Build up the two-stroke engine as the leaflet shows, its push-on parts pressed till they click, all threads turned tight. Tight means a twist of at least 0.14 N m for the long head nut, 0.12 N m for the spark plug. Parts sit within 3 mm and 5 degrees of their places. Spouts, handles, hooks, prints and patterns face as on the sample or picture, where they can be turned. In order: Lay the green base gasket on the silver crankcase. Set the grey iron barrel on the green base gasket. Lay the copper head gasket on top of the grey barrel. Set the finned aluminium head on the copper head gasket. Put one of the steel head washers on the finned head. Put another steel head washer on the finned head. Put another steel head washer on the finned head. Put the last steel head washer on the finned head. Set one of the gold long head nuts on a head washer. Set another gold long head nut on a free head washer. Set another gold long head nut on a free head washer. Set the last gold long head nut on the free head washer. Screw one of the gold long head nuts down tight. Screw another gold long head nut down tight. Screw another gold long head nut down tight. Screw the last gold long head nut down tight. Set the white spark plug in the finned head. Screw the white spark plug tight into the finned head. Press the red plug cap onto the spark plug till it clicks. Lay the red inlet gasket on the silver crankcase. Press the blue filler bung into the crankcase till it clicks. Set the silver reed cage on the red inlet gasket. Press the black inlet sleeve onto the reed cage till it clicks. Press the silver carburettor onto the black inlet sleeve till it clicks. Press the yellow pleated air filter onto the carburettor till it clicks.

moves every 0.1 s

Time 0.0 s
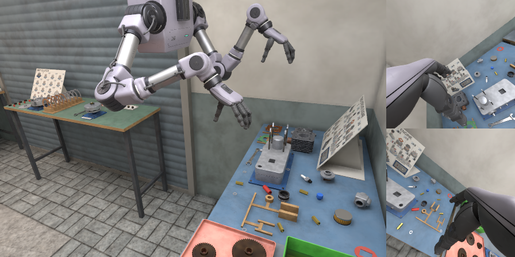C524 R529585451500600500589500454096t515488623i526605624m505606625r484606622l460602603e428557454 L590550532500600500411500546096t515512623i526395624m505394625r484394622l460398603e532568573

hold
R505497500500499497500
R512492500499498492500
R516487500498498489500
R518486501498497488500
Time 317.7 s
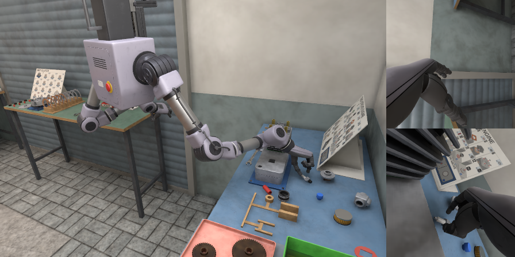C524 R615664481517594470598486512013t515527625i522566626m505543575r489540566l473538560e508617459 L441647623477574563410508457096t515512623i526395624m505394625r484394622l460398603e355620553

R501514501
R500515500
R500512500
R500507500m500500499
hold
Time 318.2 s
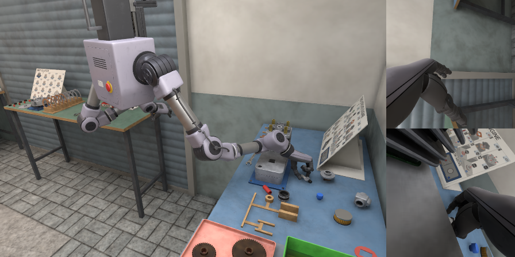C524 R615670481518594471598486513013t514527624i522566626m505543575r489540566l473538560e508618461 L442647623477574563410508457096t515512623i526395624m505394625r484394622l460398603e355620553

Rt501500500
hold
Rt501502500i500498500
Rt501505500i500495500
hold
Rt501505500i500495500
Rt501504500i500495500
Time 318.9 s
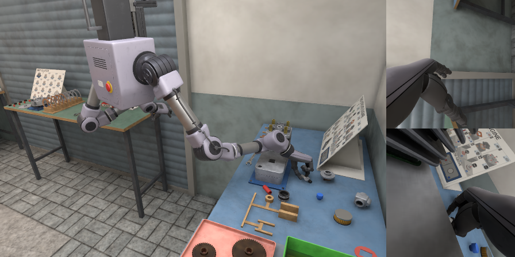C524 R615670481517594471598486513006t514531624i522561626m505543574r489540566l473538560e508618461 L442647623477574563410508457096t515512623i526395624m505394625r484394622l460398603e355620553

Rt501504500i500495500
Rt500505500i499494500
Rt500505500i499494500
Rt501501499i500498499
Rt502507497i500492496m500500499r500500498l500500499
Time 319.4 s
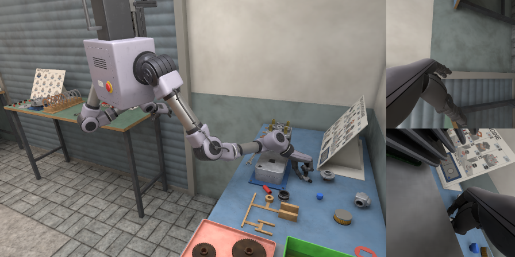C524 R615670481517594471598486513002t514533625i521556626m505543574r489540566l473538560e508618461 L442647623477574563410508457096t515512623i526395624m505394625r484394622l460398603e355620553

Rt503514495i499486493m500500497r500500497l500500497
Rt503518494i499484493
Rt502512497i499490496m500500497r500500497
Rt502507498i499494498m500500497r500500497l500500498
R500500500m500500497l500500498
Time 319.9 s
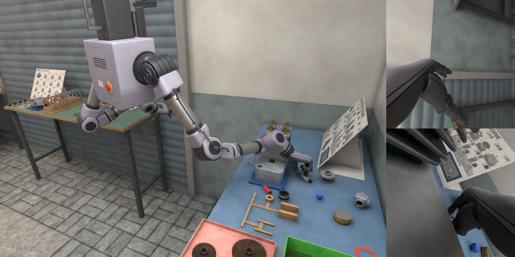C524 R615671481517594471598486513000t514535624i521555625m505544569r489540562l473538556e507618461 L442647623477574563410508457096t515512623i526395624m505394625r484394622l460398603e355620553

Rm500500497r500500497l500500498
Rm500500497l500500498
R500499500i499492497m500500497r500501497l500501498
R500492500
R500484500m500501498r500501498l500501498
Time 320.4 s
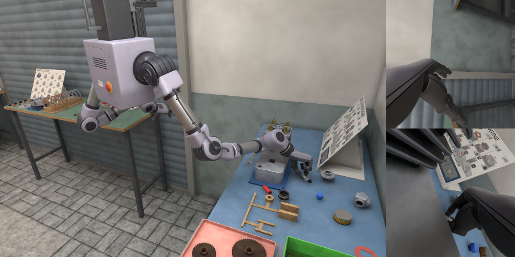C524 R615668481518594471598486513000t514534624i521555625m505544565r488541558l473539553e507618461 L441647623476574563410508457096t515512623i526395624m505394625r484394622l460398603e355620553

R500476500501500500500
R500469500502500501500
R499464504505499504500r500501499l500501499
R498463509509498507500t502509498i499491497m500500499
R496465512512497509500t502510497i499489496r500501499
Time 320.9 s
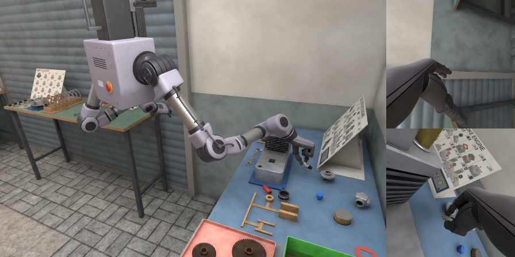C524 R614651484511598481599491514001t514534624i521555626m505545564r488542556l472540551e511614453 L442647623477574563410508457096t515512623i526395624m505394625r484394622l460398603e355620553

R495468513514496510500t503512496i499488495
R495469514515496510500t503514496i499486494
R495468514515496510500t503516495i499485493
R495468514515496511500i499484493
R496468514515496511500t504516494
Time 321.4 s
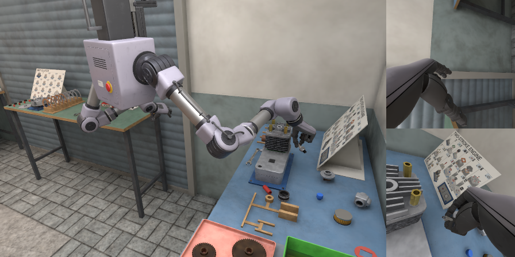C524 R610634493493599508598505521000t513535624i521554625m505545563r488543556l472540551e519602442 L441647623477574563410508457096t515512623i526395624m505394625r484394622l460398603e355620553

R496468514515496510500l500501499
R496467515516496510500
R496469514516496511500
R496470514515496511500
R496470514515496511500
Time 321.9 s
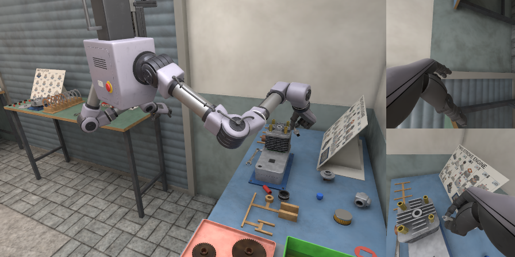C524 R606617502472590533593517532000t513535624i521555625m505545563r488543556l472541551e527588435 L442647623477574563410508457096t515512623i526395624m505394625r484394622l460398603e355620553

R496472514515497510500
R496476514515497510500
R496481514515496510500
R496486515516496510500t504511497i499489495m500501499
R495491515515496511500t504506499i499493498
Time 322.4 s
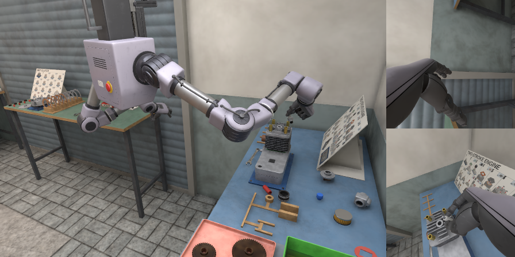C524 R603606510454571553587524544000t514535624i521555625m505545563r488543556l472541551e531583436 L442647623477574563410508457096t515512623i526395624m505394625r484394622l460398603e355620553

R494495516515496511500
R495498516515496510500m500499501l500499501
R495503515514497509500t502508498i499493497
R495509514513497509500
R496514512512497508500
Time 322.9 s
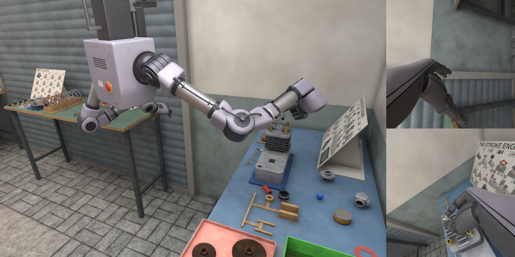C524 R599606519439545565579526556001t515534624i521555625m505544563r488543556l472540551e533587443 L441647623476574563410508457096t515512623i526395624m505394625r484394622l460398603e355620552

R497516511510497507500
R497517508507498505500
R498516505504499503500t502509497i499492497
R499511502502500502500t502508497i500493497
Rt502508498
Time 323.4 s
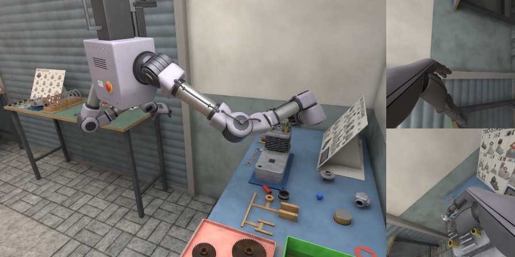C524 R598613522434534567575526561001t515534624i521555625m505544563r488543556l472540551e533591449 L441647623476574563410508457096t515512623i526395624m505394625r484394622l460398603e355620552

hold
hold
R500501499
R501502499500500499500
R501503499499500498500
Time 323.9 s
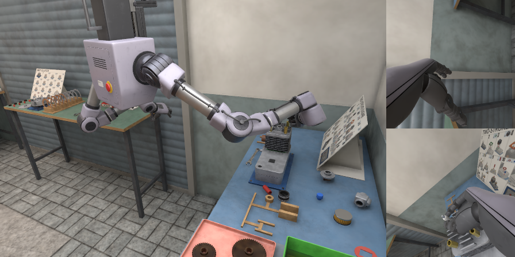C524 R598614522435535567576525561001t515534624i521555625m505544563r488543556l472540551e533591449 L441647623477574563410508457096t515512623i526395624m505394625r484394622l460398603e355620553

R501503499
R501503498499500499500
R501503499
R501504499500500499500
R500505500
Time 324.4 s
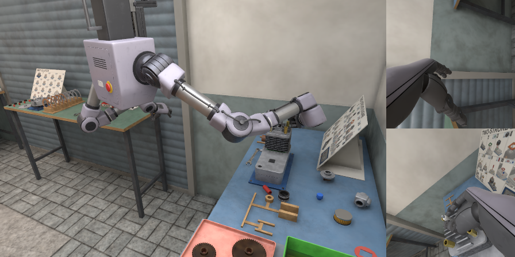C524 R598616521435537567576524560001t515534624i521555625m505544563r488543556l472540551e533592449 L442647623477574563410508457096t515512623i526395624m505394625r484394622l460398603e355620553

R500505500
R500505500
R500505500
R500505500
R500504500
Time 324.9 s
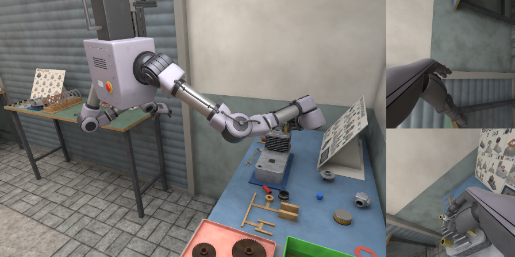C524 R598619521435537567576524560001t515534624i521556625m505544563r488543556l472540551e533592450 L441647623476574563410508457096t515512623i526395624m505394625r484394622l460398603e355620553

hold
Rt500507498
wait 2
Rt501504499i500497499
R500500499t501500500i500501500
Rt500499500
Rt500499500
Rt500499500i500500499
Rt500499500i500501500
Rt500496500i500504500
Ri500504500
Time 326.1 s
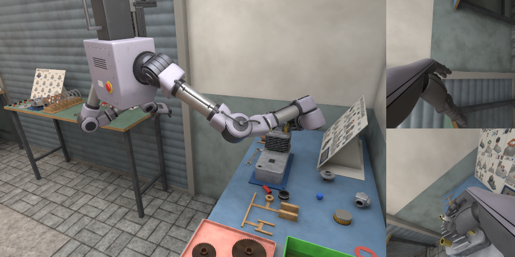C524 R598619521435537567576524560007t515531625i522560625m505544563r488543556l472540551e533592450 L441647623477574563410508457096t515512623i526395624m505394625r484394622l460398603e355620553

Rt500498500i500504500m500500502r500499502l500499502
Rm500499506r500499505l500499504
Rm500499507r500499505l501498505
Ri500501500m500499507r500499506l500499505
Rm500500505r500499505l500499504
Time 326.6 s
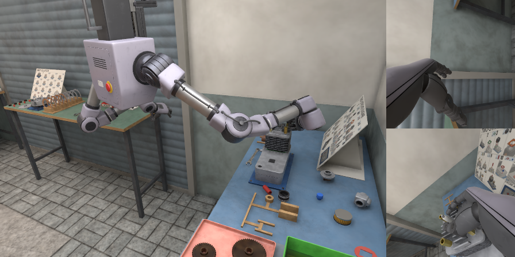C524 R598619521435537567576524560009t515529625i522563625m505543572r489541563l473538557e533592450 L441647623477574563410508457096t515512623i526395624m505394625r484394622l460398603e355620553

R500498500r500499504
R500487500
R500479500m500500501r500500501
R500484500
hold
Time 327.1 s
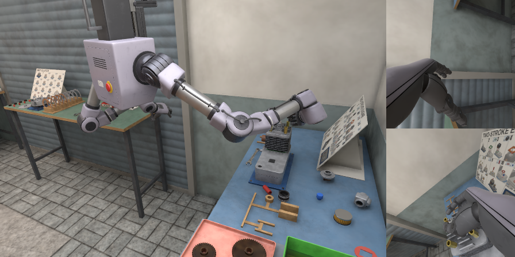C524 R598612521435537567576524560009t515529625i522563625m505543574r489540566l473537559e533591448 L442647623477574563410508457096t515512623i526395624m505394625r484394622l460398603e355620553

hold
hold
R500500500
Rt500496501i501506502m500500504
Rt499483502i502520503m500504522
Rt500469501i503530501m500527543
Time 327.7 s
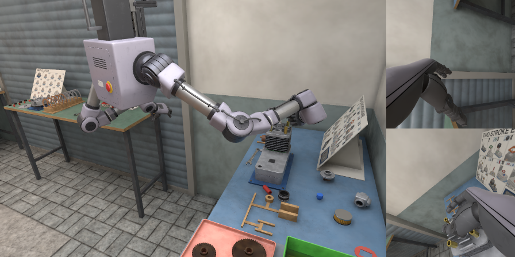C524 R598612521435537567576524560025t515520626i523576628m505544588r489540566l473537559e533591448 L441647623477574563410508457096t515512623i526395624m505394625r484394622l460398603e355620553

Rt500465498i503534497m500552545
Rt500474496i502524496m500556527
Rt500486497m500536507
Rm500518500
Rm500507500
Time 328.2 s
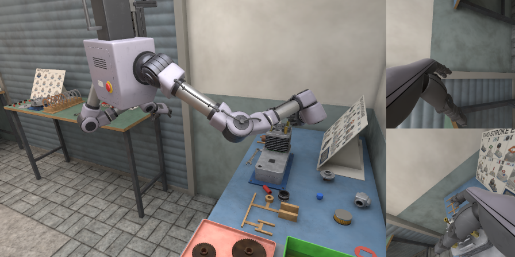C524 R598612521435537567576524560096t515488623i526606624m505603625r489540566l473537559e533591448 L441647623477574563410508457096t515512623i526395624m505394625r484394622l460398603e355620553

R500499500500499499500t500501500i500498500m500496500
R500496500499497497500t500505501i499495501m500490500
R500492501498495494500t500508501i499492501m500488500
R500488501498492491500t500510501i499491501m500490500
R500486501498491489500t500511500i499490500m500490500
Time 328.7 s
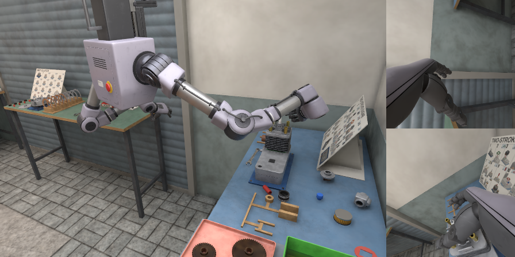C524 R598609521434545560572518567081t515498624i525596626m505592625r489540566l473537559e535589450 L441647623477574563410508457096t515512623i526395624m505394625r484394622l460398603e355620553

R501487502498490487500t500511500i499490500m500489500
R500488502497488487500t500511500i499489500m500489500
R499489502497488487500t500511500i499489500m500489500
R499491502497489486500t500511500i499489500m500489500
R499492501497488486500t500511500i499489500m500489500
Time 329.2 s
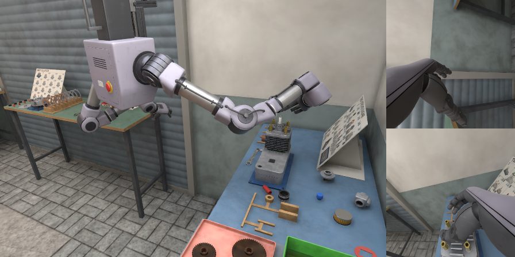C524 R598604521437565543560504580047t515514624i523579626m505574625r489540566l473537559e538587455 L441647623476574563410508457096t515512623i526395624m505394625r484394622l460398603e355620552

R499494501497488487500t500510500i499489500m500493500
R499494502497488486500t500510500i499489500m500495500
R498496502497488486500t500508500i499495500m500496500
R498497502497488487500t500503500i500496500
R499496502497488486500t500503500
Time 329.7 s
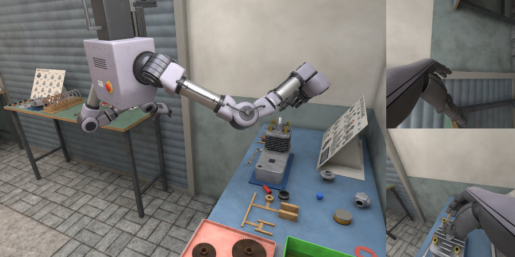C524 R598602522448581526540496592026t515526624i522567626m505566625r489540566l473537559e540585461 L441647623476574563410508457096t515512623i526395624m505394625r484394622l460398603e355620552

R499497502497489486500t500503499i500496499m500497499
R498498501497489487500t500501500i500499500m500499500
R497499501497488487500t500501500m500501500
R498500501497488486500m500501500
R498501502497488487500i500501500m500501500
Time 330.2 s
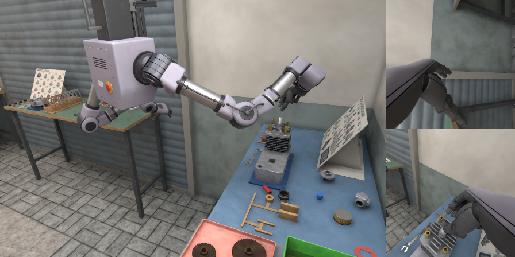C524 R598602522465593513520493598023t515528624i522566626m505566625r489540566l473537559e541586464 L442647623476574563410508457096t515512623i526395624m505394625r484394622l460398603e355620552

R497501501497488487500
R497502501497489487500
R498504501497489487500
R498506501498489487500
R498509501498490488500
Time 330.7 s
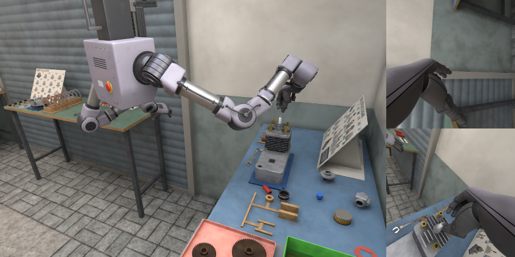C524 R597604522490599503495497600024t515528624i522566625m505566625r489540566l473537559e539589466 L442647623476574563410508457096t515512623i526395624m505394625r484394622l460398603e355620553

R498513500498491489500
R498515501498492491500
R499519500
R500520500
R500514500500500500500
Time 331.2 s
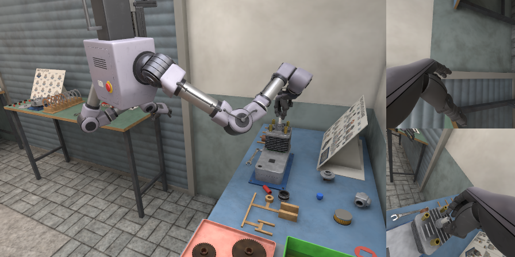C524 R597613522500600500486500599024t515528624i522566625m505566625r489540566l473537559e536594466 L441647623476574563410508457096t515512623i526395624m505394625r484394622l460398603e355620553

hold
R500500500
hold
hold
R500506500
R500512500
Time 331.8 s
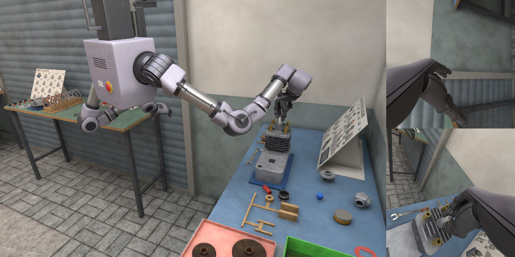C524 R597615522500600500486500599024t515528624i522566625m505566625r489540566l473537559e536594465 L442647623477574563410508457096t515512623i526395624m505394625r484394622l460398603e355620553

R499514500
R500514500
R500514500
R499512500
R491508500
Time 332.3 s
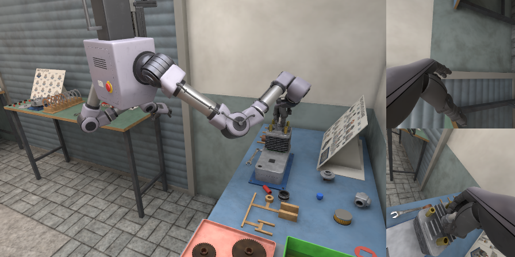C524 R596623522500600500486500599024t515528624i522566625m505566625r489540566l473537559e534597465 L442647623477574563410508457096t515512623i526395624m505394625r484394622l460398603e355620553

R485503498
R488500493
R500499490
R521500494
R537501502r500499500
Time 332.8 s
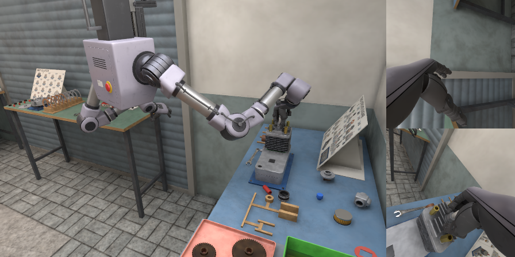C524 R598623520500600501486499599028t515528624i523570626m505571626r489540566l473537559e533597462 L441647623476574563410508457096t515512623i526395624m505394625r484394622l460398603e355620553

R529500513m500492498
R507498519i499494499m500497499
R477500511
R460502499m500501500
R471501485
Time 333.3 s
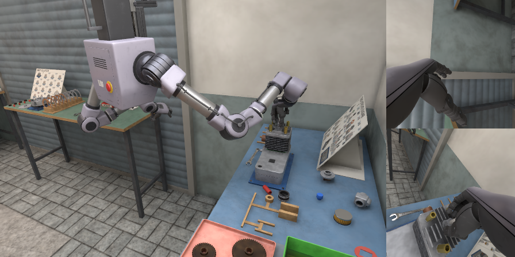C524 R593623523501600500486500599026t513525625i522566625m505564624r489540566l473537559e532599466 L442647623477574563410508457096t515512623i526395624m505394625r484394622l460398603e355620553

R494501481t505506500
R522502488t501502500m500501501
R537502499
R528499513m500493499
R507498519t500499500m500497499
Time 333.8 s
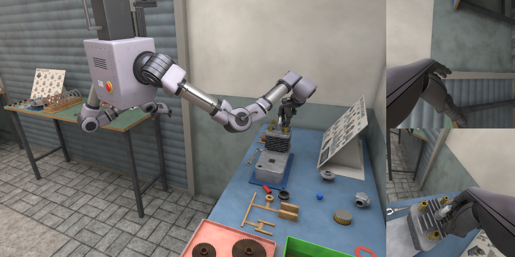C524 R603622524500600500486500599023t515528624i522566626m505566626r489540566l473537559e536594471 L442647623477574563410509457096t515512623i526395624m505394625r484394622l460398603e355620552

R477500511t500499500m500499500
R460502498
R472501484m500501500
R494501480t504506499
R522502488
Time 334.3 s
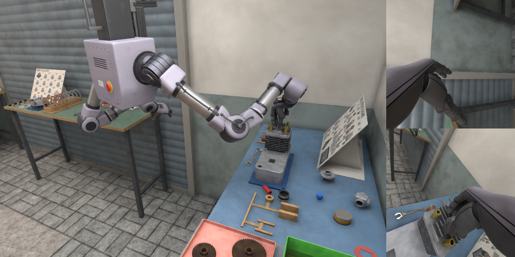C524 R594623520500600500486500599026t515527624i522566625m505570626r489540566l473537559e532598460 L442647623477574563410508457096t515512623i526395624m505394625r484394622l460398603e355620553

R537502499t500501500
R528499513m500493498
R507498519
R478500511m500499500
R460501498
